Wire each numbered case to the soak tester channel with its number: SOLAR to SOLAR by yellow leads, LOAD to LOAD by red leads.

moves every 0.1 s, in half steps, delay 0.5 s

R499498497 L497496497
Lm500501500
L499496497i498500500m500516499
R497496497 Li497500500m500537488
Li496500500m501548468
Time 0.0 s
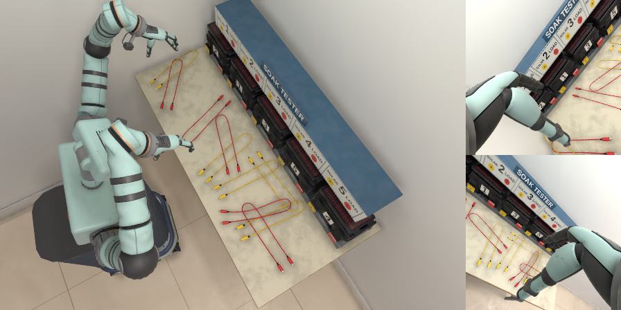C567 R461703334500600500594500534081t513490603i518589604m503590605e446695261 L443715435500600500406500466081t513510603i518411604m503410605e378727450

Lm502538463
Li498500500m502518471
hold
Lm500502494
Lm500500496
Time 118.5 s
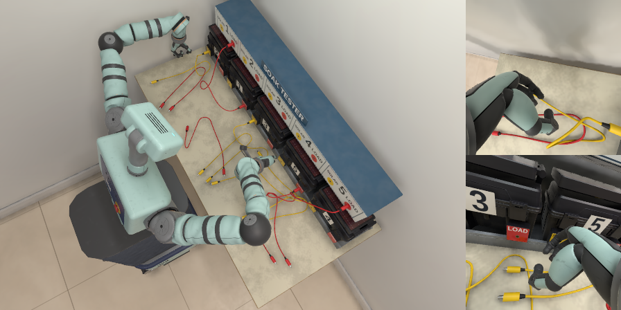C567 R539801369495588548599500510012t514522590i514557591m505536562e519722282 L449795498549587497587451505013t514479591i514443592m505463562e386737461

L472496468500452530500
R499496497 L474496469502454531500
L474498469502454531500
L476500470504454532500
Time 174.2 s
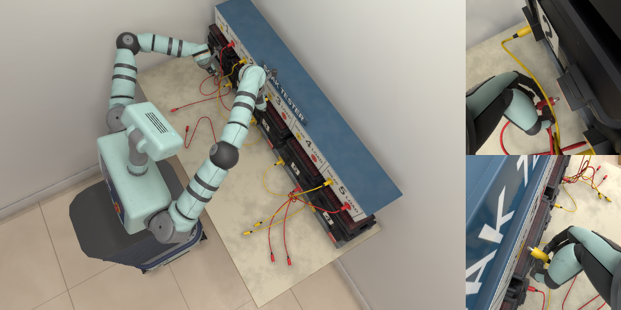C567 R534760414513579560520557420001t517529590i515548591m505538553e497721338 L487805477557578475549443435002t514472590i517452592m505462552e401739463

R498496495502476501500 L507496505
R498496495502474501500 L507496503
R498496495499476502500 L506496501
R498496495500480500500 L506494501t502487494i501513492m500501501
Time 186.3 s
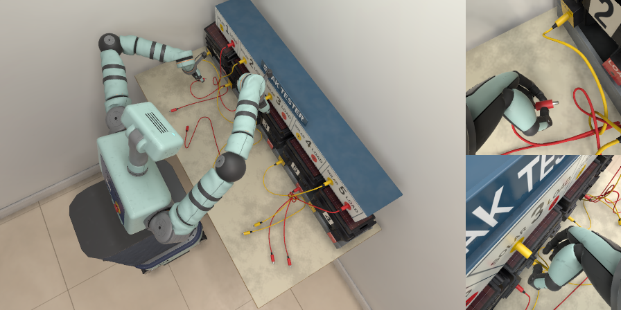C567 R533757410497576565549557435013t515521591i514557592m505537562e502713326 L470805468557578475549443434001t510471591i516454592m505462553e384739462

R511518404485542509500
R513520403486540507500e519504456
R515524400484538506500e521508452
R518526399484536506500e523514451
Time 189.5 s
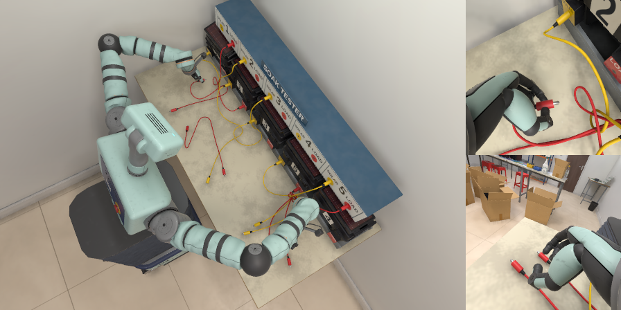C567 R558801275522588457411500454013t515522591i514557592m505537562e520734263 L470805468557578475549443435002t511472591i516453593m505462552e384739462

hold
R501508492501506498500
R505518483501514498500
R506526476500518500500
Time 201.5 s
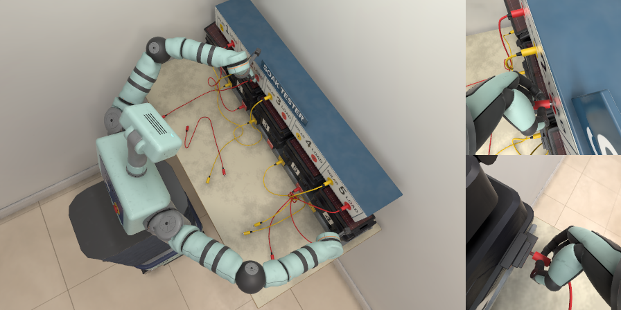C567 R597805286504578563535558426002t516528589i516546591m505538552e517742252 L528759438570571491550443435000t507468589i515452592m505462552e438720441

L513490495
Rt503521488i506479482 L513492495
L514496497
hold
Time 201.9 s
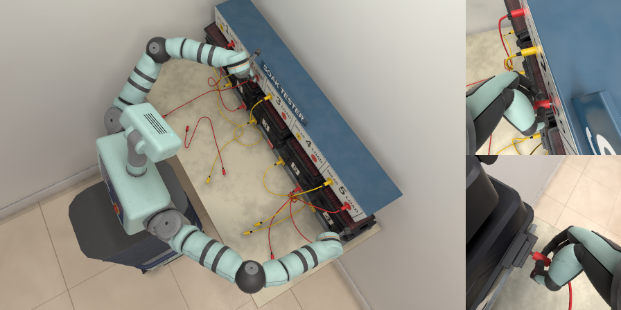C567 R597805286504578563535558426002t516528589i516546591m505538552e517742252 L528759438570571491550443435000t506468589i515452592m505462552e438720440

L513494499
hold
hold
L511494496499504502500
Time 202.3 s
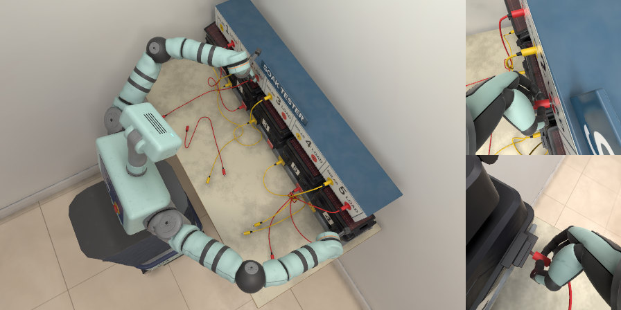C567 R597805286504578562534557426002t516528589i516546591m505538552e517742252 L528758437570571491550443435000t507467589i515451593m505462552e439720440

L507494494498508504500
L503494493495510507500
L503494493493512510500
L503494493493512510500
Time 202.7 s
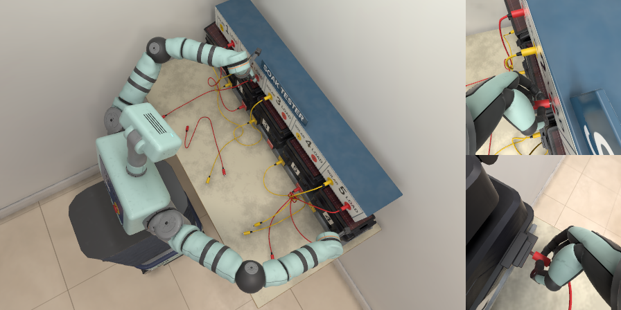C567 R597805286504578563534558426002t516528589i516546591m505538552e517742252 L528758438570571491550443435000t507467589i515451593m505461552e439720440

L505494493494510508500
hold
L504494495499504502500
hold
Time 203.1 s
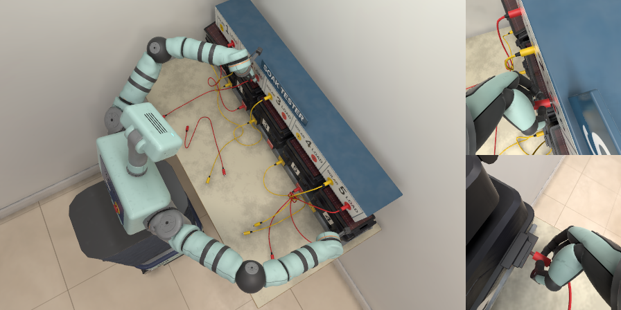C567 R597805286504578562534558426002t515528589i516546591m505538552e517742251 L528758437566574486550443435000t508468589i515451592m505462553e439720440

hold
L502498494t507482489i505521486
L501500494t502494497i501509497
L500500496t500501500i500500501
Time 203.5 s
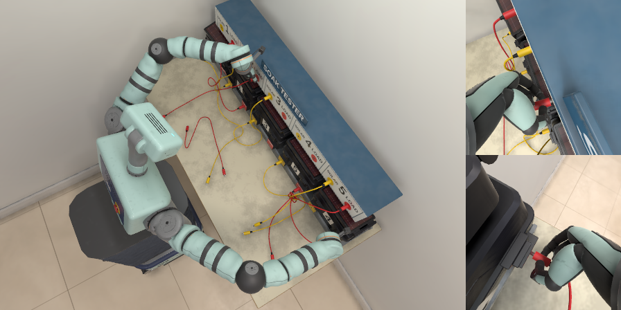C567 R597805286504578563534558426002t515528589i516546591m505538552e517742251 L528758437562576480549443434000t509468590i515451593m505462553e440720439

Li500499500
L499500497t500501500i500499499
L495500496t500502499i500499498
L493498497t501506500i500496499m500501501
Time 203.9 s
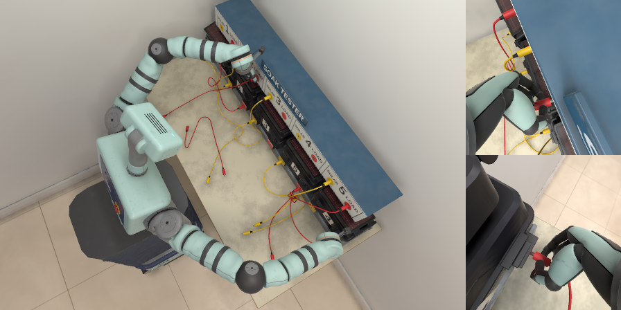C567 R597805286504578563534558426002t515528589i516546591m505538552e517742251 L528758437561576479549443434000t510468590i515451593m505462553e440720439

L492498499t503507500i500496498m500501505
L494498499t504504501m500502506
Li500500499m500501506
Lt503499500m500500505
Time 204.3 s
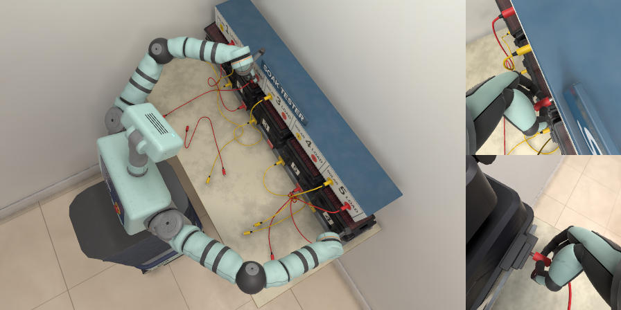C567 R597805286504578563535558426002t515528589i516546591m505538552e517742251 L528759436561576479549443434003t509470590i515448593m505462553e440720440

Lm500500504
Lt501497500i500502500
L496500500t500496500i500505500
L495502502
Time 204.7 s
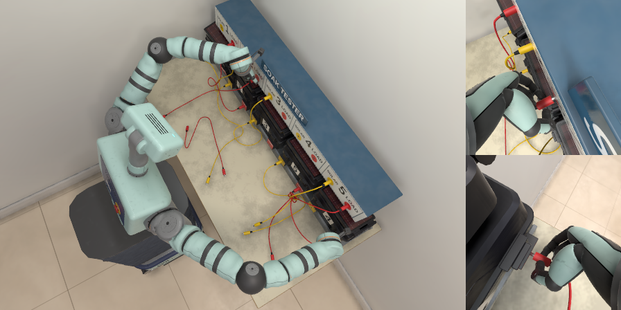C567 R597805285504578563535558426002t514528589i516546591m505538552e517742251 L527759435561576479549443434010t512476590i515444591m505463557e439720440

Li500505500
Lt501500500i500505500
Lt501494497i501508496m500500499
Lt502485491i503515490m500500498
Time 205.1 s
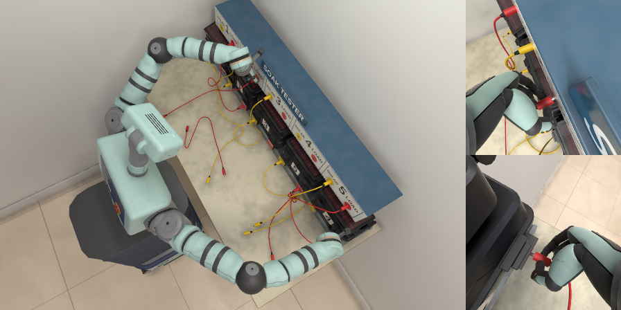C567 R597805285504578563535558426002t514528589i516546591m505538552e517742251 L527759435561576479549443434007t514474590i515446591m505464562e439720440

Lt503478484i505520483m500500497
Lt504479486i505519485m500500497
Lt504478486i504520486m500500497
L498494504m500500497
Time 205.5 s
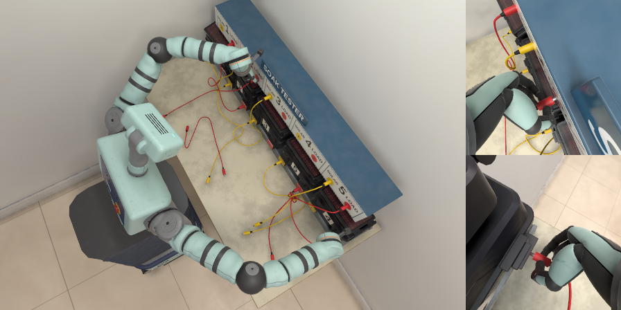C567 R597805286504578563535558426002t514528589i516546591m505538552e517742251 L527760436561576479549443434003t514473591i515450592m505464562e438720441

hold
L500494504t505478485m500500497
L504494506
L506496507
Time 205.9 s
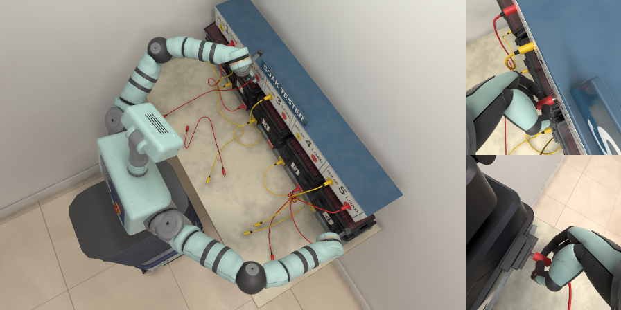C567 R597805285504578563535558426002t514528589i516546591m505538552e517742251 L527760436561576479549443434000t514471589i516452590m505464559e438720440

L508496506i505521485m500499498
L510496507
L512496507
L512496507
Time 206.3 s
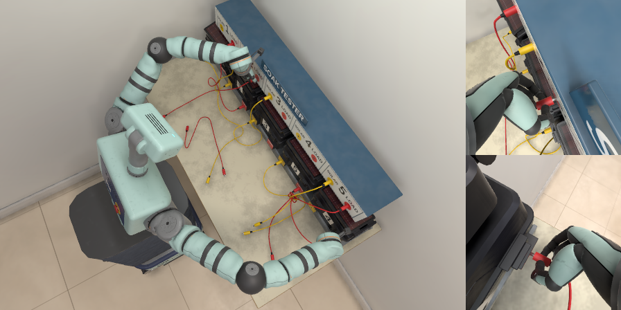C567 R597805286504578563535558426002t515528589i516546591m505538552e517742251 L527759436561576479549443434000t513470590i516452591m506464556e439720440

L509496508
hold
L508494506
L510494502
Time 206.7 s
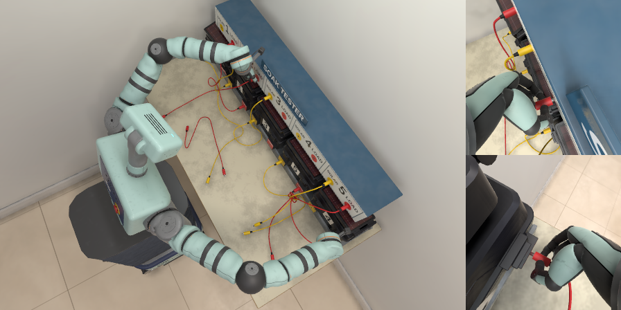C567 R597805286504578563535558426002t515528589i516546591m505538552e517742252 L528759436561576479549443434000t511469589i515451591m506463553e440720440

L511496500
L507498499
L504500500
L504502502t506480486i505522484
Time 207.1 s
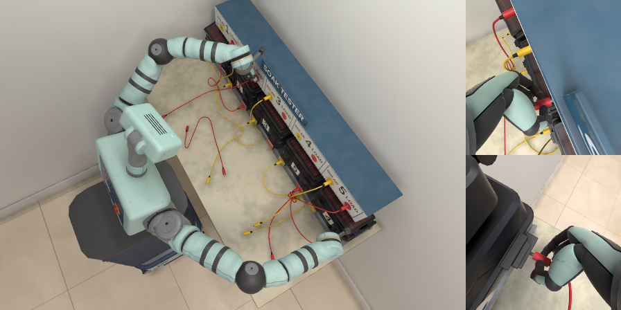C567 R597805286504578563535558426002t515528589i516546591m505538552e517742252 L528759437561576479549443434000t510469589i515451591m506463553e440720439

L503500503
L505496504
hold
hold
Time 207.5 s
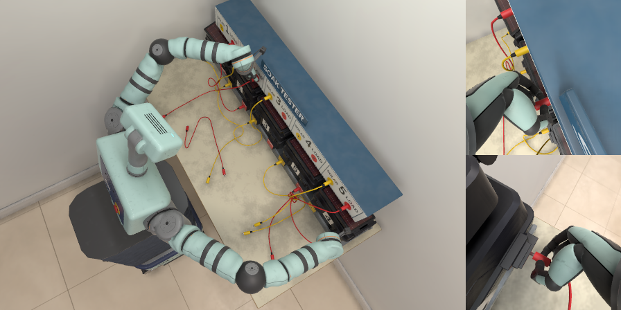C567 R597805286504578563535558426002t515528589i516546591m505538552e517742251 L529759437561576479549443434000t512469589i515451591m506463553e441720439

R503498503497506503500
R504500506496510505500
R507500509
R510498511
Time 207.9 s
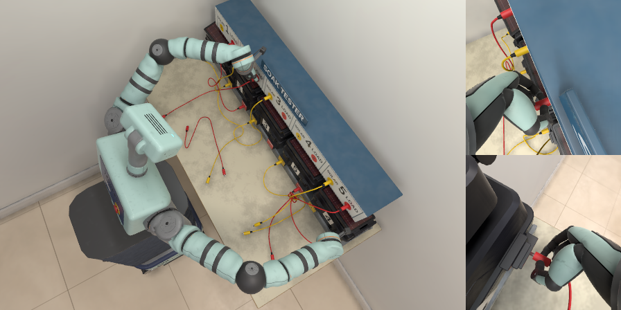C567 R597805286504578563535558426002t515528589i516546591m505538552e517742251 L529759437561576479549443434000t512469589i515451591m506463553e441720439

R513496510
R511498509
R509498508
R510496507t505521486i505479483
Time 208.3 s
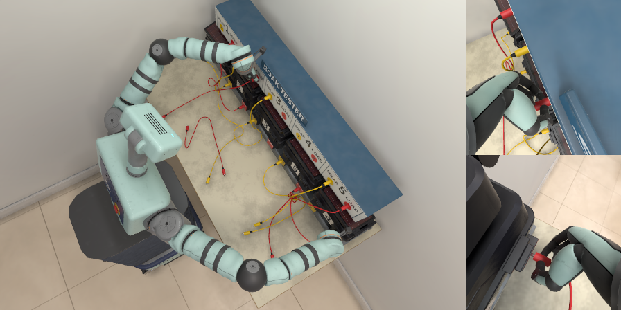C567 R597805286506579561530557424002t514528589i516546591m505538552e518742253 L529759437561576479549443434000t512469589i515451591m506463553e441720439

R507494509
R505494513
R504496515
R503498514
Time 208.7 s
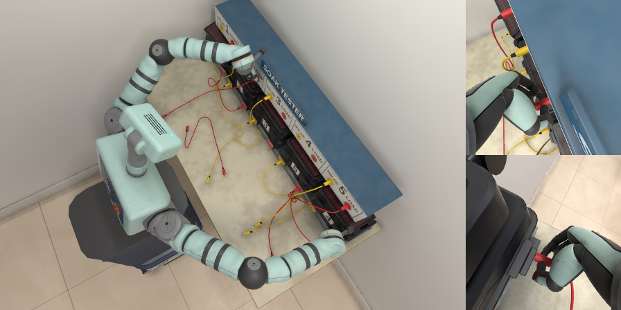C567 R599805286506579561530557423001t512528589i516546591m505538552e519742255 L529759437561576479549443434000t512469589i515451591m506463553e441721439

R504500511
R505500509
R506500507
R507498503
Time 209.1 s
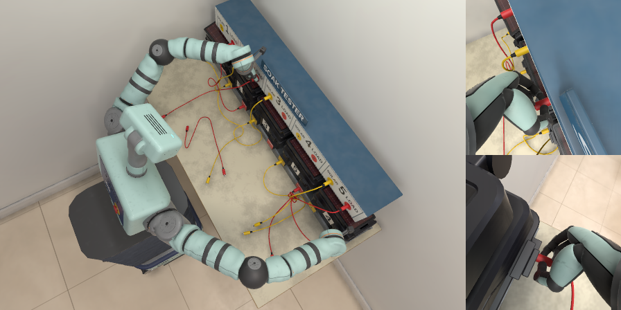C567 R599805287506579561529557423001t511529589i516547591m505538552e519742255 L529759437561576479549443434000t512469589i515451591m506463553e441721439

R507496505
R505496509
hold
hold
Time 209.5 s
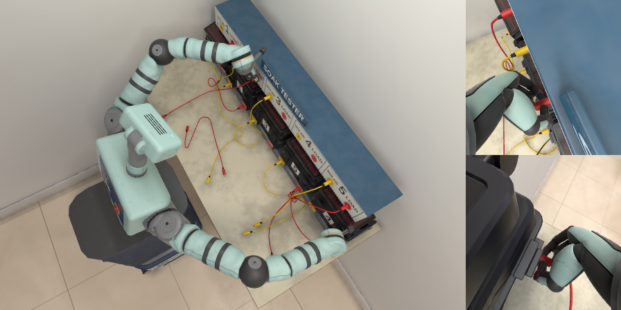C567 R599806287506579561530557423001t511529589i516547591m505538552e520742256 L529759437561576479549443434000t512469589i515451591m506463553e441721439

R502496505t503511495i502488493 L499498502t503489494i503513493
R498496504t500500499i500499500 L496498498t500499500i500501500
R497496503t500499500i500501500 L496496498t500501500i500499500
R497496503t500498500 L496496498t500501500i500499500
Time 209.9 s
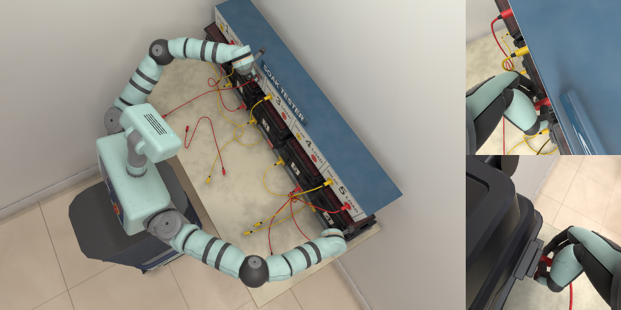C567 R599805287506579561529557423001t511529589i516547591m505538552e520742256 L529759437561576479549443434000t512469589i515451591m506463553e441721439

R496494500t500497500i500500499 L494496499t500502499i500499499
R493490495t500497500i499501499 L489492500t500502500i500498500
R490482487t501492500i499508499m500499504 L482484501t500509500i499492499m500501503
R485476480500502500500t502494501i498510499m500498506 L471478503t501514500i498485499m500501506
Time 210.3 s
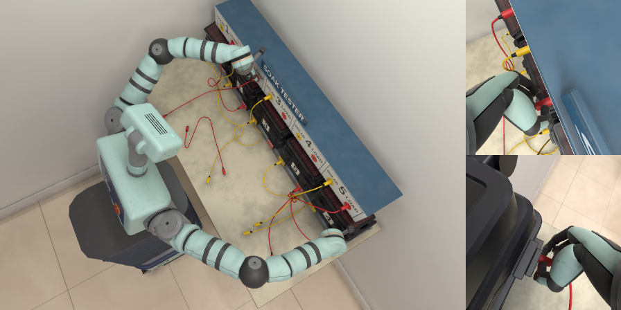C567 R599805287506579561530557423002t511528589i516548592m505538552e519742255 L528759437561576479549443434002t512471590i515450592m506463553e440720439

R470474478503508503500t503498501i499507500m500499507 L455480504494496498500t500517501i498483499m500501506
R459476478508518508500m500500505 L445488507485492495500t501515505i499485505m500500505
R460480487514532513500i500499501m500500504 L442500512470484494500t500510505i499491505m500500504
R461486494519544517500 L445508516459476493500t501506504
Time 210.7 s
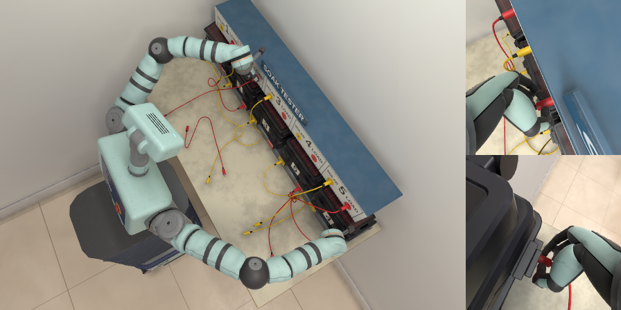C567 R599805286505579561530557424006t511525589i515550591m505538553e519742254 L528758437561576479549443434005t512473589i515448592m506463553e439720440

R463488499519550521500m500500502 L448514519455470494500t500503501
R463488499516552522500 L448516519455470494500t500501500
R462488501515552522500 L448518519457468494500
R459488504514550523500 L447520521459468493500e437530529
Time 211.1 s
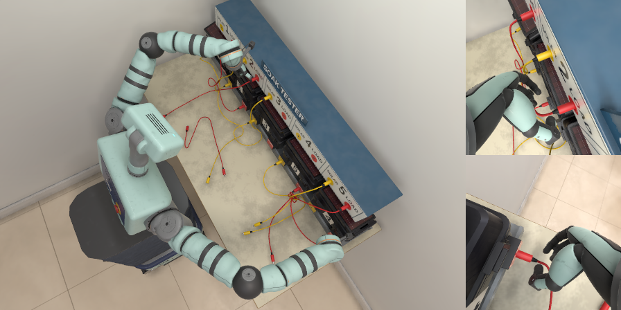C567 R593800281509577564520561424013t514522590i514558591m505537560e514740248 L518755437564573476550437441031t512491592i513429594m506464560e431718444

R458490506513550525500 L447522521459466493500
R458490506511550524500 L449522522460466496500
R459490509509550526500 L451524522462466497500
R458490510508550527500 L451526522462466497500
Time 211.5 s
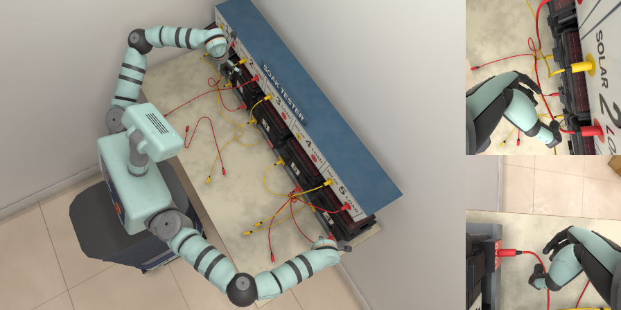C567 R586798281524570567481571433012t514522590i514557592m505536562e510740243 L507758441574560470555420477037t513495595i512427596m505464562e417726455

R458490512505550528500 L452526521461464499500
R456490511504548530500 L454524521461464499500
R457490514503548529500 L456524522463464499500
R457492514501548529500 L456526520463462499500
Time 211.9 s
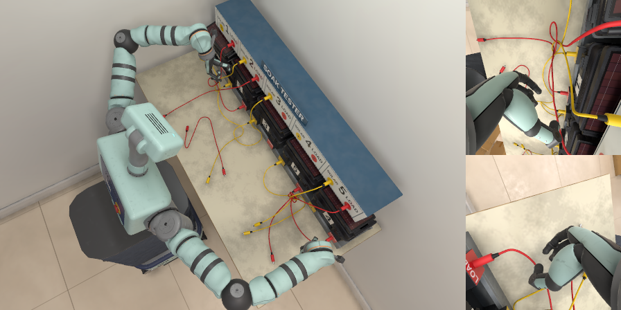C567 R577796282537570562445570454012t514522590i514557592m505537562e507740239 L497763446584547475552416517037t512495595i512427596m505464562e402732461

R457492514500548530500 L459526519463462499500
R459492515497548532500 L459524519463462499500
R459494515496546533500 L462524518465460500500
R459494515494546534500 L464524517465460500500
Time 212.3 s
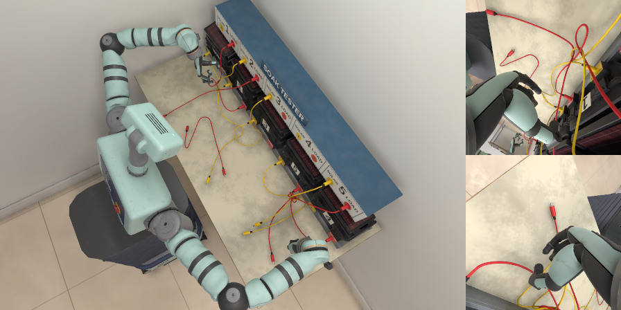C567 R568795284542576549419556483012t514522590i514557592m505537562e504741236 L487769451591540487540426554037t512495595i512427596m505464562e386738462

R461496516492546534500 L466524518465460500500
R462496516492544534500e505492509 L468522519464460502500
R465496515489544535500 L469520515464460502500
R465496515487544536500 L471520516464458502500
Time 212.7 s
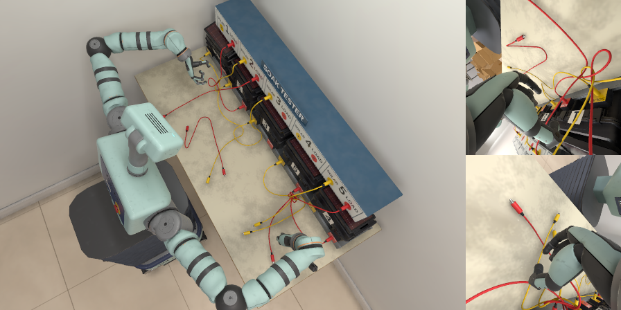C567 R559794287539586532408536516012t514522590i514557592m505537562e503741235 L478775456592538504519445581037t512495595i512427596m505464562e373741459

R465500515487544536500 L476518516462458501500
R468500514487542536500 L477518512464458502500e477510488
R470502513484542537500 L479516513467460501500e479510489
R472502514481542538500 L482516512471466501500
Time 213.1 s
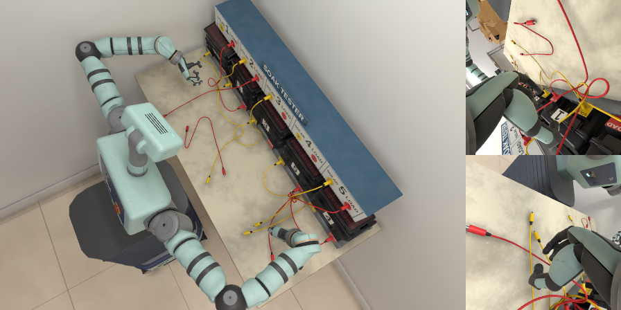C567 R551794290523596516412514546012t514522590i514557592m505537562e502740235 L471781461588542522491470595037t512495595i512427596m505464562e363742454

R475504513480540537500 L486522513480476500500
R476506511480538537500 L489522515489486500500
R478508510478536536500 L493512510496494500500
R478510510479530532500
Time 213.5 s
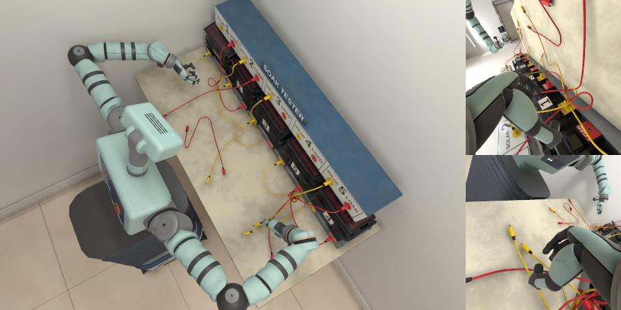C567 R543795293499600501431499572012t514522590i514557592m505537562e503740236 L465786465578552536460496592037t512495595i512427596m505464562e356743450

R479516508486520522500
R480520506493512510500 L499496497500500500500
R486514503
hold
